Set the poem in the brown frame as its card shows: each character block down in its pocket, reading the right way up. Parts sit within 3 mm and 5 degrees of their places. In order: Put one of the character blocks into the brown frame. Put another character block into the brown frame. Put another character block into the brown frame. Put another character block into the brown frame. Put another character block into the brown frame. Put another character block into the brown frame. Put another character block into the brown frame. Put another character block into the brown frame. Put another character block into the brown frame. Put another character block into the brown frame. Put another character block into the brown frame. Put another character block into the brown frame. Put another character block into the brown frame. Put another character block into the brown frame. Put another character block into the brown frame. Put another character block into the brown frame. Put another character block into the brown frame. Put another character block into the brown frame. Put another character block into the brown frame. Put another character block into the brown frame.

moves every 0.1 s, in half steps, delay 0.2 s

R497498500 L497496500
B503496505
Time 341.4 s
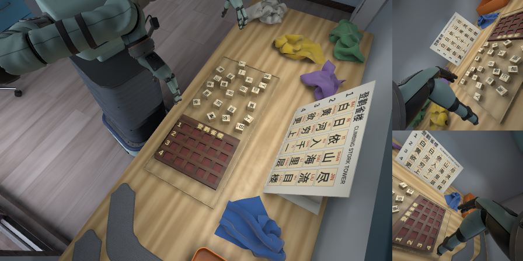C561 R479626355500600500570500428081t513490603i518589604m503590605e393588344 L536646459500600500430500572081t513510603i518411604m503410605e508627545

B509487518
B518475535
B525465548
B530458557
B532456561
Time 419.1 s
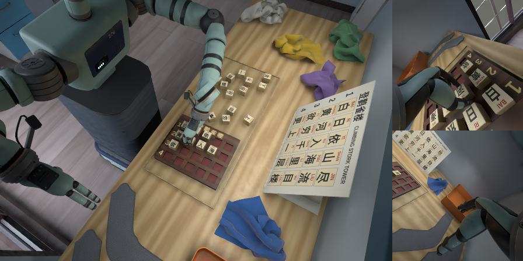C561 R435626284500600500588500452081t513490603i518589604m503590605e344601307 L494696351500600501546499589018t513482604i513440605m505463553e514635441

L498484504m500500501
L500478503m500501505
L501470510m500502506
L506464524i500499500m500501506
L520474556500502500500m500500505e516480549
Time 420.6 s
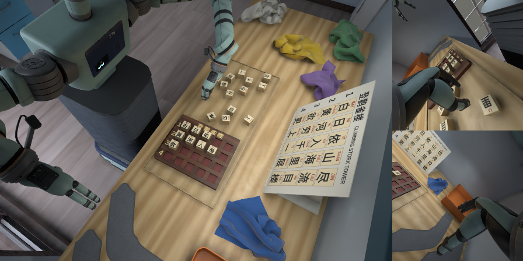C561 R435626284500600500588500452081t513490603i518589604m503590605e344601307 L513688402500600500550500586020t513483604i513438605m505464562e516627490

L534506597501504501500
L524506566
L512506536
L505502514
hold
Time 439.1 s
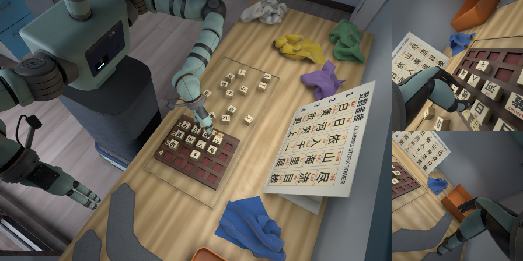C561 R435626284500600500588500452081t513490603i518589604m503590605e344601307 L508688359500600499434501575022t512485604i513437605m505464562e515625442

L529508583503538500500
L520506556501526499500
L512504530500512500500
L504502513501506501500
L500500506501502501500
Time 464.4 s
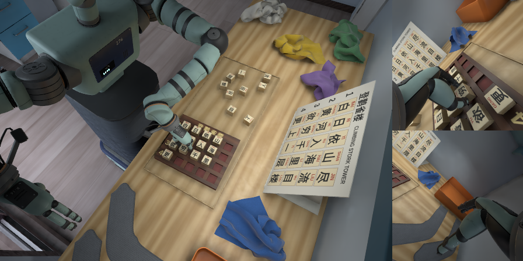C561 R428626276500600500582500442081t513490603i518589604m503590605e340601309 L489693341500600500412500547014t513479604i513442605m505462553e515629407

L500510503
L499504501
L497500503
hold
hold
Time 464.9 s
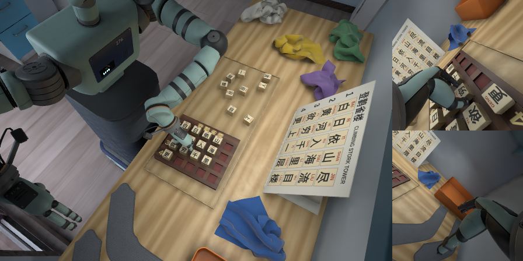C561 R428626276500600500582500442081t513490603i518589604m503590605e340601309 L489696341499600501411499546014t513479604i513442605m505462553e515631407

L500496503t501488497i501512497
Lt500496499i500504499
Lt500501500i500499500
L500496503t500501500
Lt500502500i500498500
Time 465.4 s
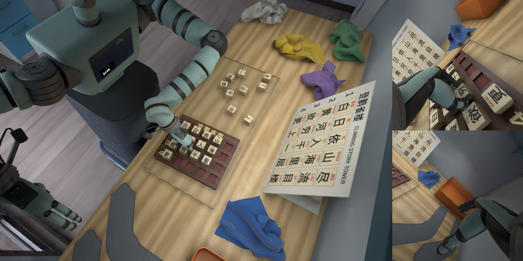C561 R428626276500600500582500442081t513490603i518589604m503590605e340601309 L489696341499600501411499546015t513480604i512442605m505462553e515631407

L500494503i500499500
L500492503
L499490501
L499484501
L500478503
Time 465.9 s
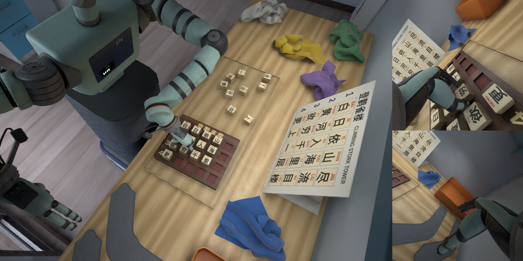C561 R428626276500600500582500442081t513490603i518589604m503590605e340601309 L489695341499600501411499546019t512482604i512440605m505462553e515630407

L505468511i500499500m500501503
L515464522m500501506
L531474548500498500500t500501500m500501506
L549488575500496500500m500500505
L563496592500494500500m500500504
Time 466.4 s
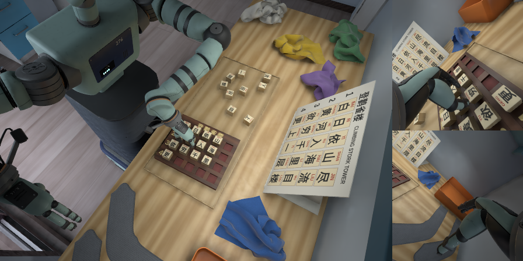C561 R428626275500600500582500442081t513490603i518589604m503590605e340601309 L491688344499600500411499546018t512482604i512439605m505464557e517626409

L571498604501492499500m500500502
L573498607501494499500m500500502
L572498608501494499500
L572498608501494499500
L572500608503492500500
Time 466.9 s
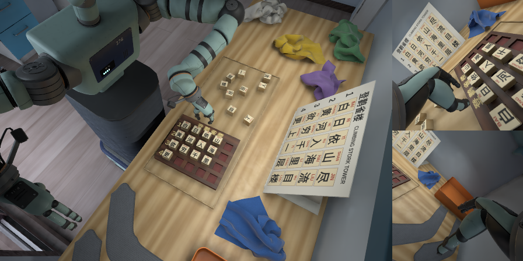C561 R428626276500600500582500442081t513490603i518589604m503590605e340601309 L509688370499600499409500542019t512483604i513438605m505464562e530623435

L572500608503492500500
L572500605501494499500
L565502598500494500500
L556506585
L537506556501496499500
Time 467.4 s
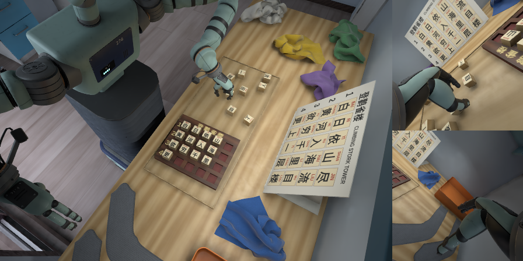C561 R428626276500600500582500442081t513490603i518589604m503590605e340601309 L529688399500600500407500536019t512483604i513438605m505464562e531620472

L519504529
L507502510
hold
L499496501
hold
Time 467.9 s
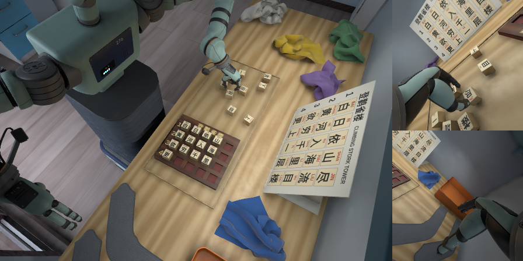C561 R428626276500600500582500442081t513490603i518589604m503590605e340601309 L536690409500600500406500534019t512483604i513438605m505464562e526618486

L500498503t500502500i500498500
L500506500
L500516500
L500524500
L499528501
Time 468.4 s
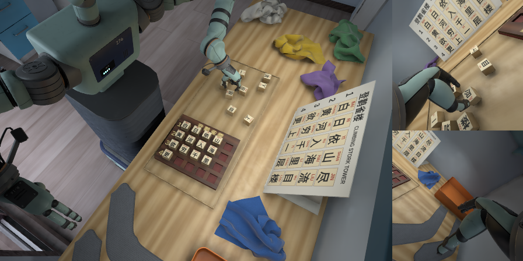C561 R428626276500600500582500442081t513490603i518589604m503590605e340601309 L537691409500600500406500534021t512484604i513437605m505464562e526619486

L499522501
L499514501
L499506501
hold
hold
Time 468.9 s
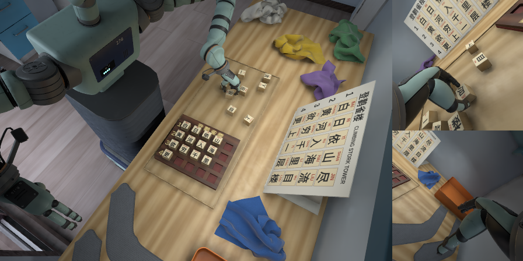C561 R428626276500600500582500442081t513490603i518589604m503590605e340601309 L537697409500600501406500534022t512485604i513436605m505464562e527623485

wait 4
L500498500
hold
L499496501
hold
L499498501t500495500i500505500
hold
L499500501i500505500
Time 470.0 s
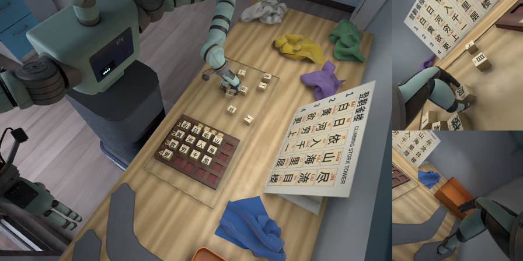C561 R428626276500600500582500442081t513490603i518589604m503590605e340601309 L537697409500600500406500534022t512485604i513437605m505464562e527623485

Lt500496500i500505500
L499496501t501499500i501503499
L499494501t501493499i501509498m500500498
L499490501500502500500t502486497i502514496m500500497
L500482500t501484496i502515496e500484500
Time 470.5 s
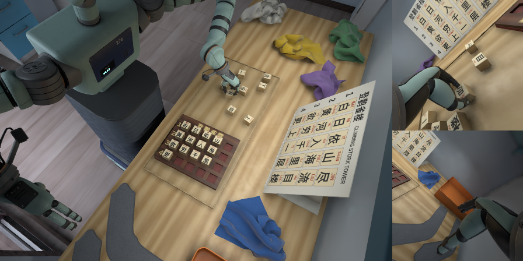C561 R428626276500600500582500442081t513490603i518589604m503590605e340601309 L537697409500600500406500534016t513481604i513441605m505464562e527623484

L498466486500512500500t501483496i502515496m500500497
L495448466500528500500m500500497
L493448443500544500500
L492464422499560501500m500500497
L491482409499572501500
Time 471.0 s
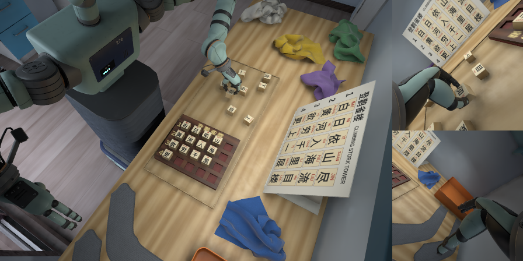C561 R428626276500600500582500442081t513490603i518589604m503590605e340601309 L536689404500600501412500548014t512479604i513442605m505464558e527619484

L491492404500576500500
L490496402499576499500m500500498e517504431
L490498402497576500500
L490496402499576501500
L491496404499576501500m500499499
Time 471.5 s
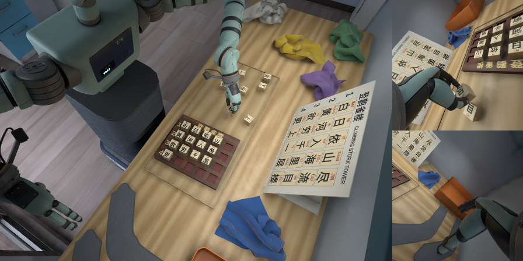C561 R428626276500600500582500442081t513490603i518589604m503590605e340601309 L534686378500600502463499593014t512479604i513442605m505464555e531618471

L491498404497574500500
L491502406497572500500
L489512422499562501500
L492522445497546500500
L494524467497528500500
